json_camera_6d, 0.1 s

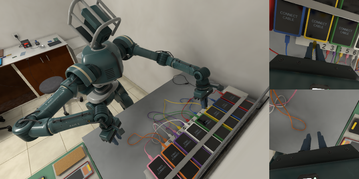R -87 261 694, 26 76 60, -39 65 -65, 23. L 414 97 797, 29 86 43, -79 47 -40, 11. Base. Camera 766, -10 -74 -66
{"right": {"position": [-0.087, 0.261, 0.694], "rotation": [0.885, 0.064, -0.461, -0.388, 0.651, -0.653], "gripper": 0.023}, "left": {"position": [0.414, 0.097, 0.797], "rotation": [0.546, 0.218, -0.809, -0.785, 0.470, -0.403], "gripper": 0.011}, "base": [0.000, 0.000, 0.000]}

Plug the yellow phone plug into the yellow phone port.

{"right": {"position": [-0.086, 0.262, 0.694], "rotation": [0.885, 0.065, -0.460, -0.388, 0.651, -0.652], "gripper": 0.023}, "left": {"position": [0.419, 0.102, 0.791], "rotation": [0.541, 0.207, -0.815, -0.786, 0.469, -0.402], "gripper": 0.000}, "base": [0.000, 0.000, -0.001]}
